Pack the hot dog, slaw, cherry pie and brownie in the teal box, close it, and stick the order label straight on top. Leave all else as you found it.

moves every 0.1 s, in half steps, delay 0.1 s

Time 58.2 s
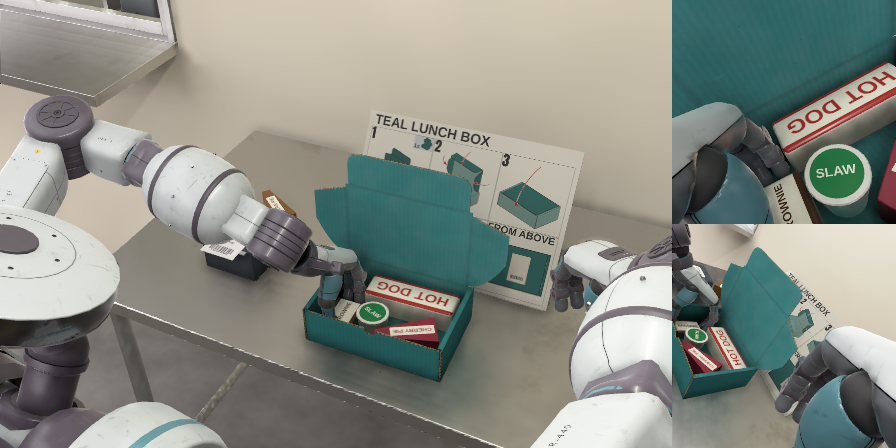C537 R572689443496599516476483596040t522528653i530588655m506588655e525623318 L492745512510599490455496411074t521490653i530396655m506395654e372668544

L500420500t500501500e492454490
L500414500t500499500e490450489
L500418500t500497501e490454489
L500432500e492462490
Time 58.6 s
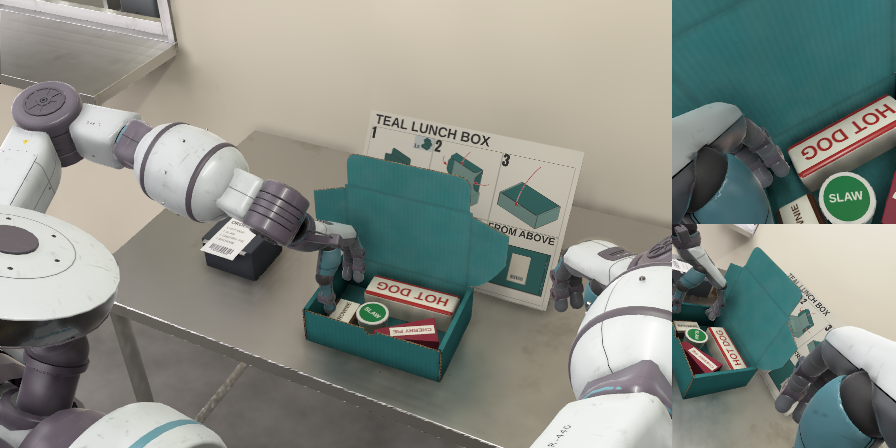C537 R572689443496599517476483596040t522528653i530588655m506588655e524623318 L492729512510599490455496411075t521491653i530396655m506395654e369659542

L500450500e498474492
L500474500t500499500
hold
hold
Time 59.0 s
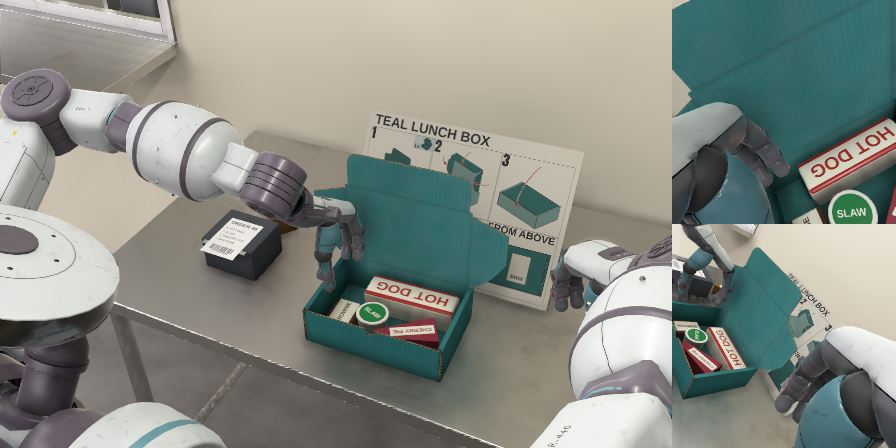C537 R572689443496599517476483596040t522528653i530588655m506588655e525623318 L492720512510599490455496411073t522489654i530396655m506395654e369655541

hold
B499500501
B491502508
B477505521
B461509535
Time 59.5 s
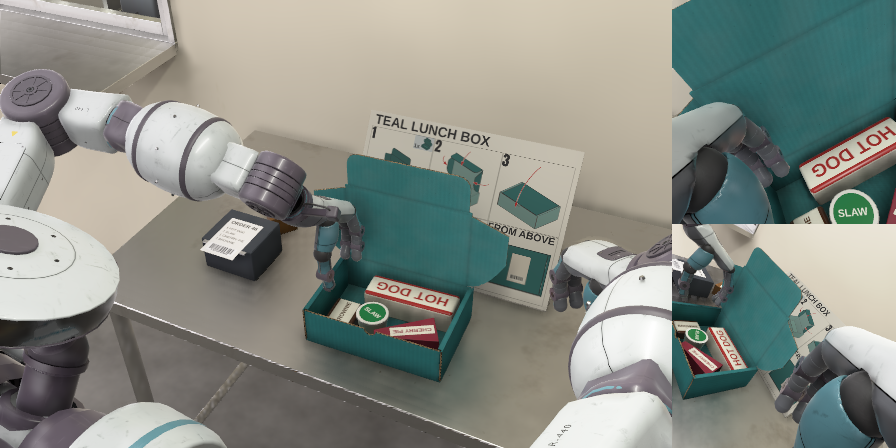C537 R572689444495599516475483595040t522528653i530588655m506588655e524623318 L491721512510599490456495411073t522488653i530396655m506395654e367655540

B449511544
B445512547
R495496496501500498500 B448511545
B458509537
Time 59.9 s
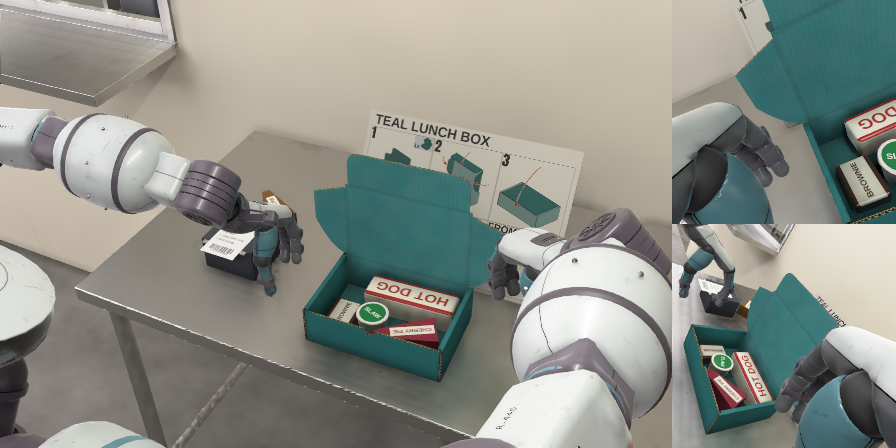C537 R548688451494599516464483592040t522528653i530588655m506588655e517623321 L460720510511599491466495406073t522488653i530396655m506395654e335655524

B474506524
B490502510
hold
hold
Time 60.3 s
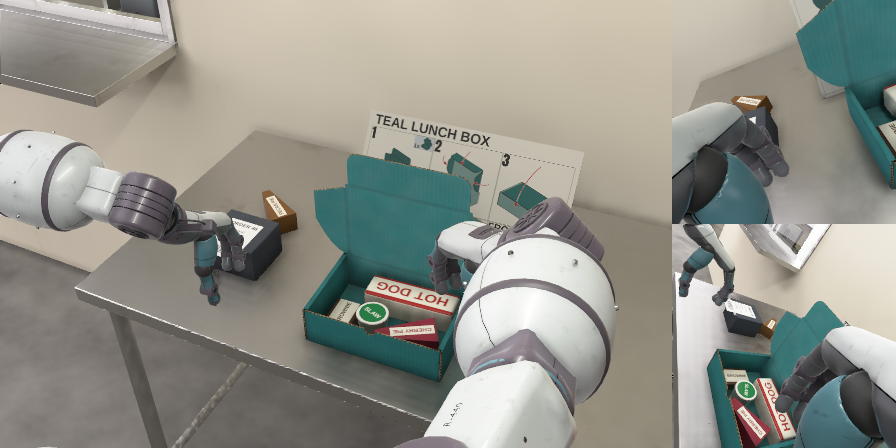C537 R533688454493599516457483589040t522528653i530588655m506588655e511623322 L440720505513599492473496404073t522489653i530396655m506395654e314655511

hold
hold
hold
R499498499
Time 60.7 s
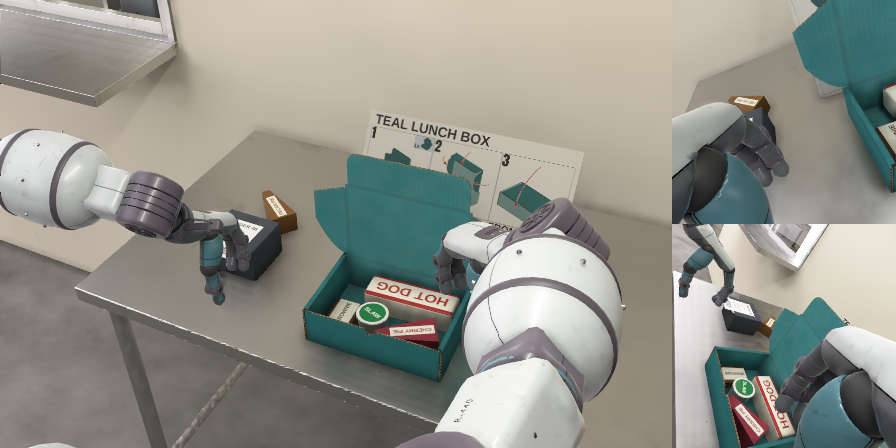C537 R534689455492598516458483589040t522528653i530588655m506588655e512623322 L442720506512599492473495404073t522489653i530396655m506395654e315655511

hold
hold
hold
L513482496503500500500t500501500i500499500m500499500
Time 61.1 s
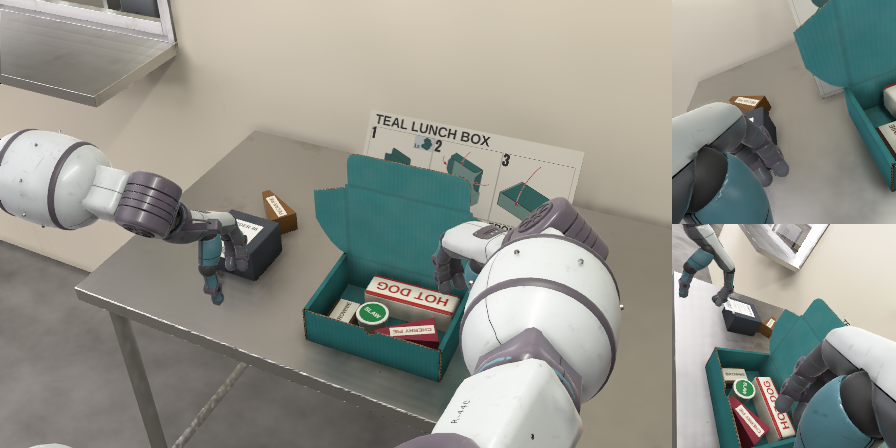C537 R534689455492599516458483589040t522528653i530588655m506588655e512623322 L442720507512599492473495404073t522489653i530396655m506395654e315655511

L528464491506502500500t500505500i500495500m500496500
L548442488510502499500t500508500i500492500m500492500
L562426485513502498500t500510500i500490500m500490500e561448481
L573408482517502500500t500511500i500490500m500489500e573436474
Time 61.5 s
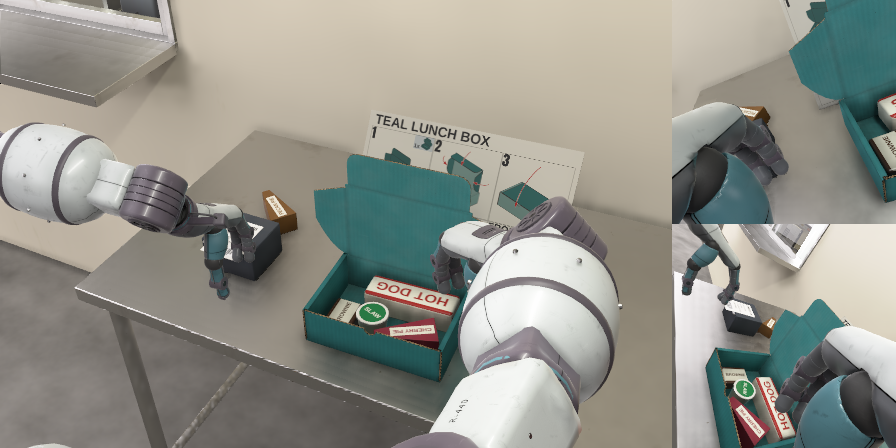C537 R534689455493599515458483589040t522528653i530588655m506588655e512623322 L447714505512599495472499404081t521493653i530391655m506391654e320652510

L582400480518504498500t500511500i500490500m500489500e579436468
L588398480518504498500t500510500i500491500m500489500e585454471
L589398481518504498500t500510498i500490499m500489500e587478477
L590400485520504497500i500493499e589478472
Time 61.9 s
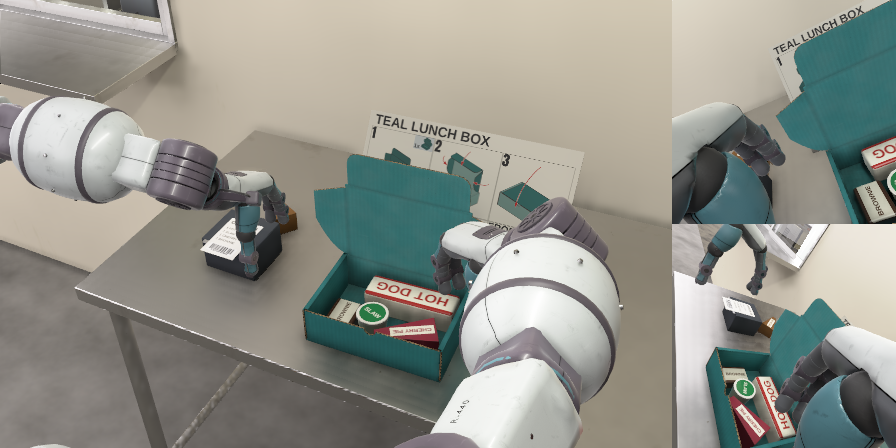C537 R534689454493599515458483589040t522528653i530588655m506588655e512623322 L463694502513599507470511405109t521507653i530377655m506377655e336640504

L593404488520504497500
L599406491518504496500e593484465
L602416496518504496500e597494464
L609450520520504494500e589498464
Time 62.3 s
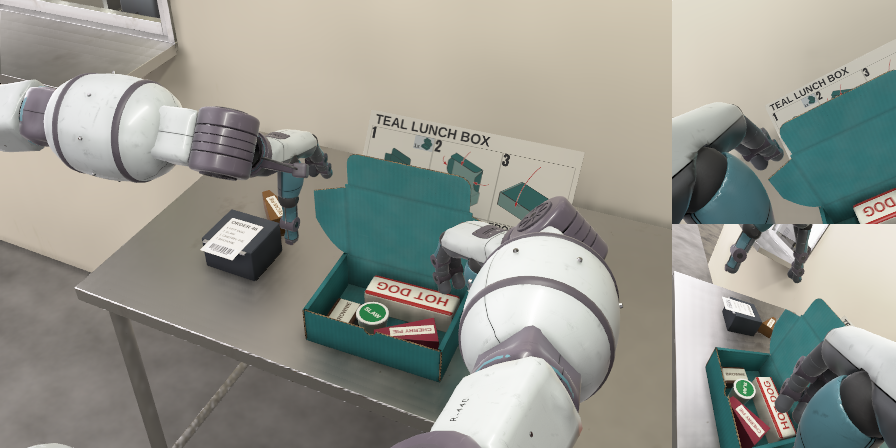C537 R534689454493599515457483589040t522528653i530588655m506588655e512623323 L483673500515597519468523408119t521513652i530372654m506370655e355635498

L611488544523504494500e582504465
L602530567524504493500
L590558580527506493500e558570507
L576576586527508493500e547586518
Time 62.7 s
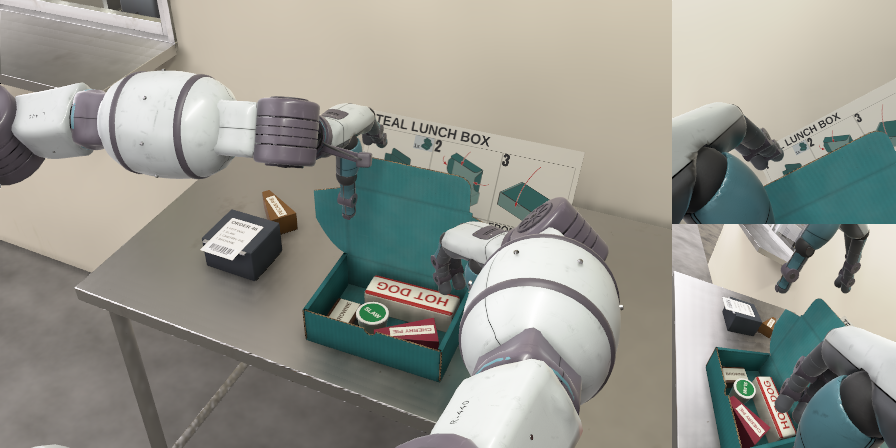C537 R534689454493599515458483589040t522528653i530588655m506588655e512623322 L505668507517593532467536413119t521514652i530372654m506370655e373637491

L567584586525508491500e538594521
L556578577524506490500e527594521
L544570566521506493500
L531554548517504494500e517566511
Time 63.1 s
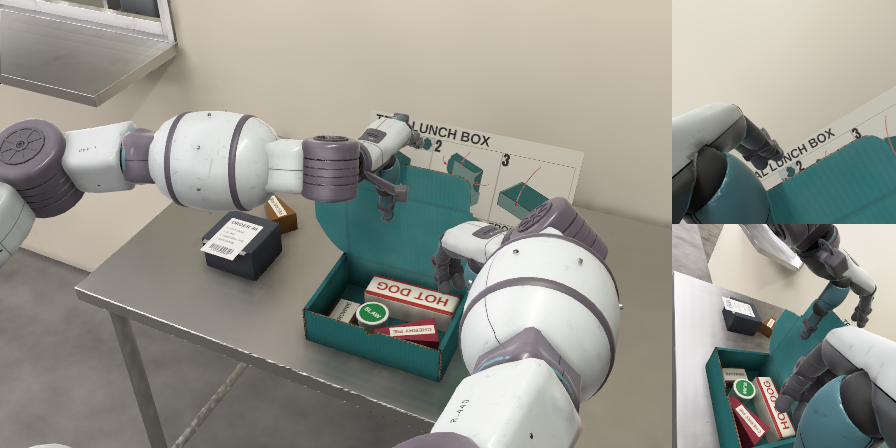C537 R534689455493599515458483589040t522528653i530588655m506588655e512623322 L519683524522586546464551422119t521514652i530372654m506370655e382655494

L520538534513504496500e510560513
L510522518e504540510
Le501518504
hold
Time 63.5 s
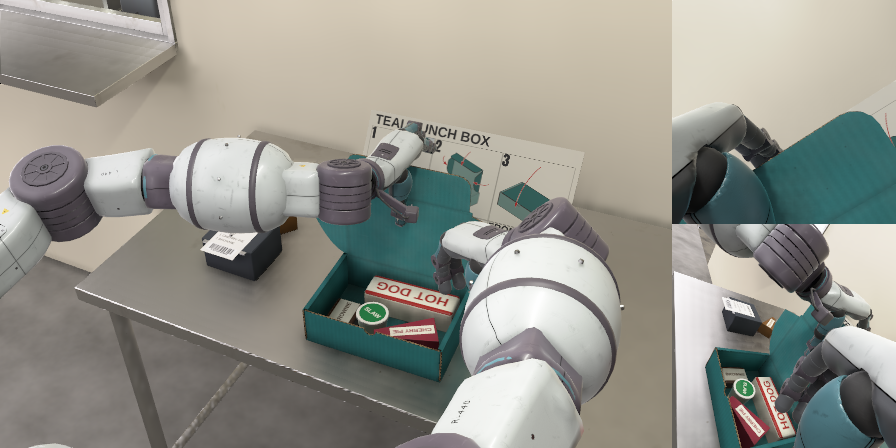C537 R534689454493599516458483589040t522528653i530588655m506588655e512623322 L525691532525581552464558427119t521514652i530372654m506370655e385666495

hold
L499502501
L497510497
L491526489500498500500
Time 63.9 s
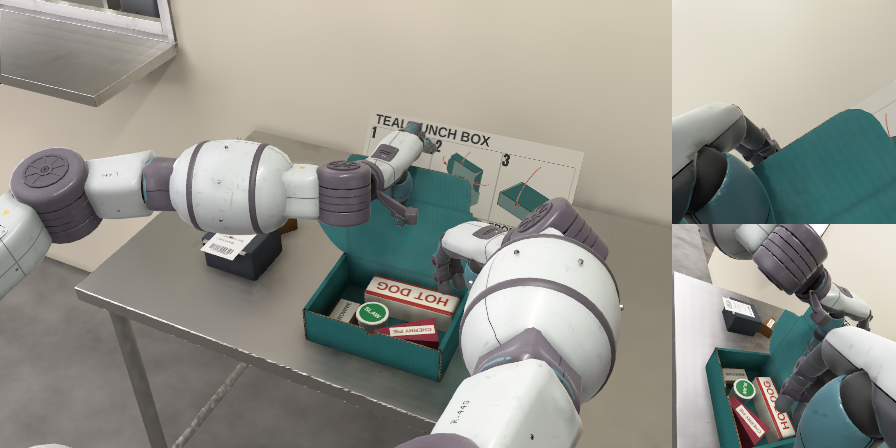C537 R534689454493598516458483589040t522528653i530588655m506588655e512623322 L525691532526581553464559428119t521514652i530372654m506370655e385667496

L486534477500496500500
L481526465e492502506
L478514454501500499500
L476508445504500499500
